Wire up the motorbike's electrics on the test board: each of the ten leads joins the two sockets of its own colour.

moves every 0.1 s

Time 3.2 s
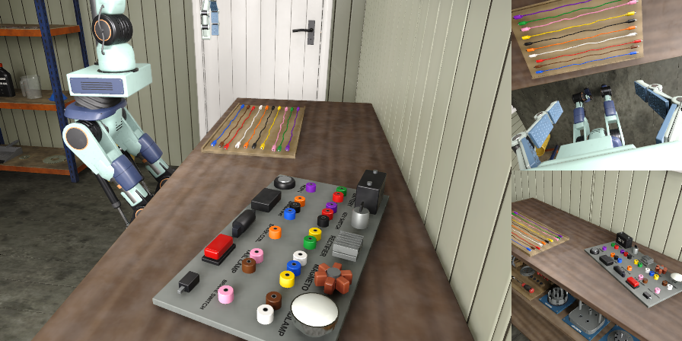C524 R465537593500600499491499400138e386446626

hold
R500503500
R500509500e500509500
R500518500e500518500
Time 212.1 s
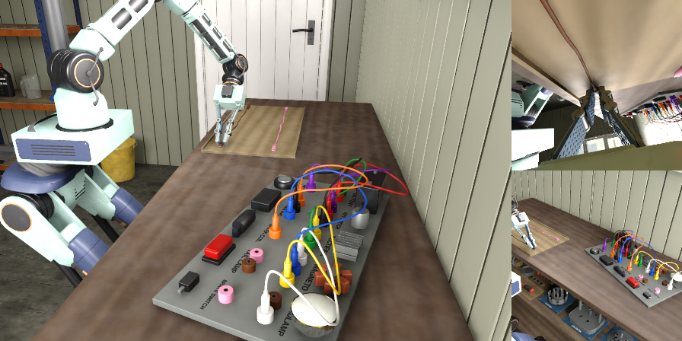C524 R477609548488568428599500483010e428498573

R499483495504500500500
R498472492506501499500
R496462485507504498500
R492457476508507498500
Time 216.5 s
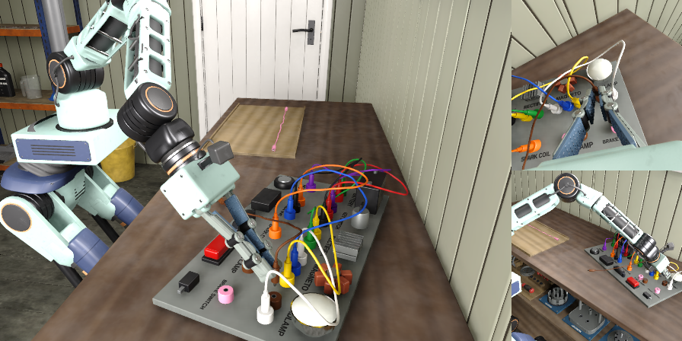C524 R506596370562573470457500410010e445506468

hold
hold
hold
R500503499
R499507499501500500500
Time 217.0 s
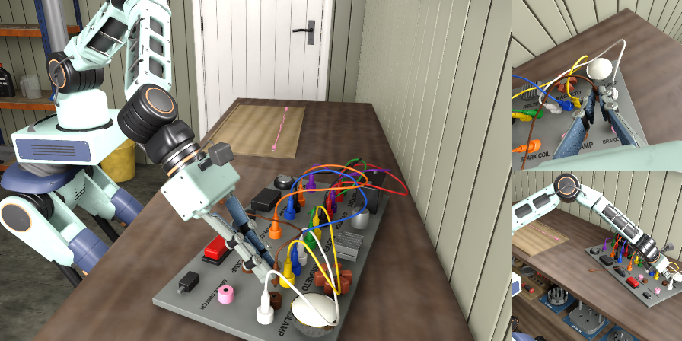C524 R506597370562573471457500410010e445506468

R499510499
R499510499
R499511500
R499512501501500501500
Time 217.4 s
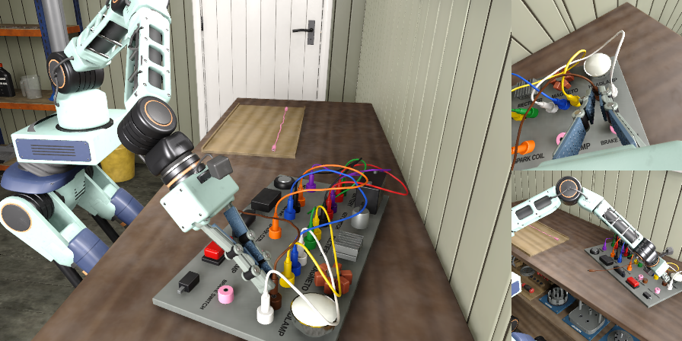C524 R506601370562573471457501410010e445508466

R499514502502500502500
R498517502502499503500
R498519503502499503500
R497518503502500504500
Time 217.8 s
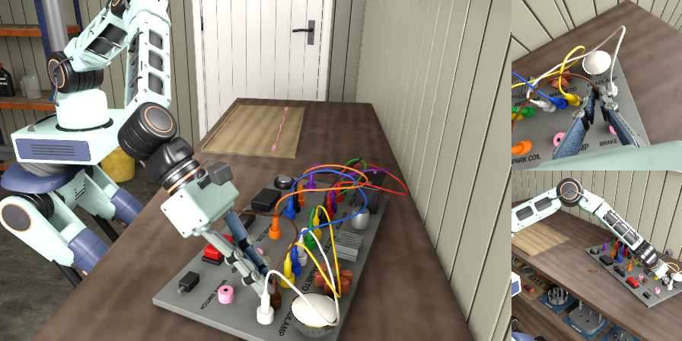C524 R506603370562573471457501410010e445510465

R497518503
R497517503
R498513503503500503500
R499507502502500501500
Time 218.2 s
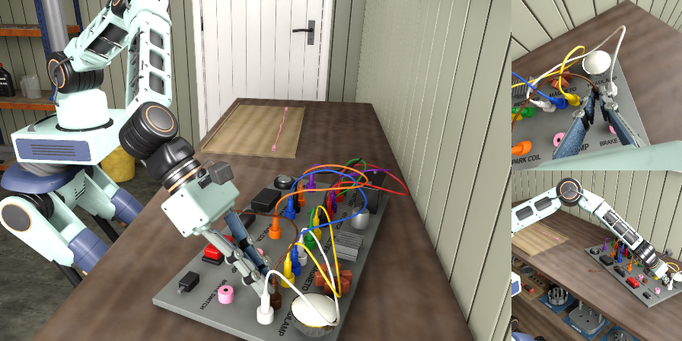C524 R506603370561573471457500410010e445510465

R499502501501500500500
R500497500501500500500
R500496500500500500500
hold
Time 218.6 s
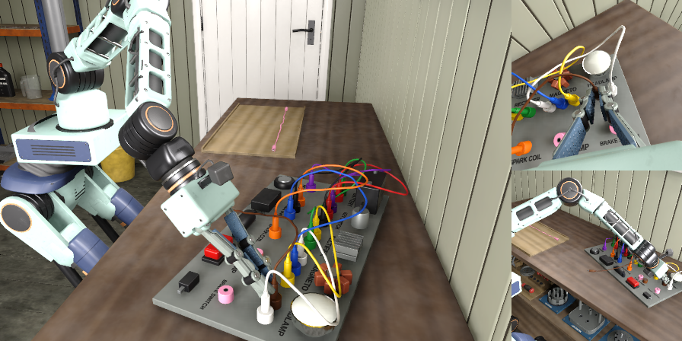C524 R506603370561573471457501410010e445509465

hold
R500496500500500499510
R500496500500500499508
hold
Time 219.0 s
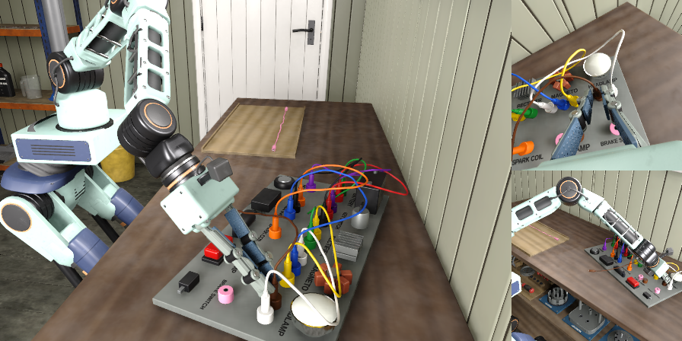C524 R506601370562573471457501410019e444509465

hold
hold
R497497501
R495491503e501494506
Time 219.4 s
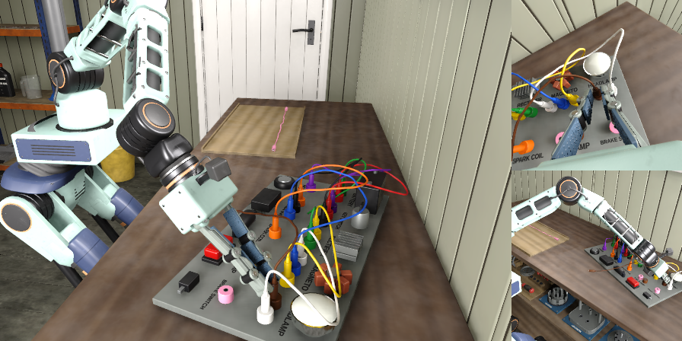C524 R505601370562573471457501410019e444508466

R492481506500500501500
R490474509500501502500
R488465516502504505500
R490461525505506509500
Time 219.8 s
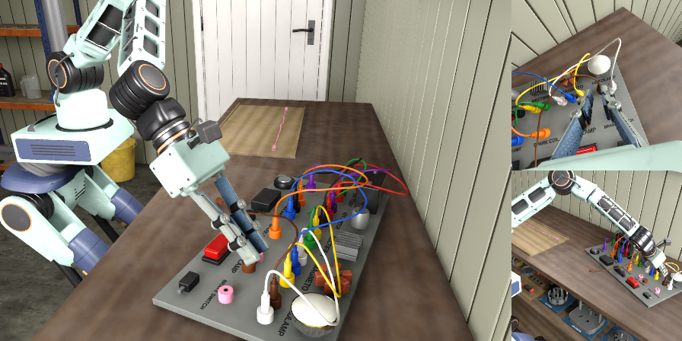C524 R500588376557577470453500412019e443500473

R493464532508508513500
R494470534510510516500e514491539
R494480535511512517500e518502533
R495489535512513517500e518509523
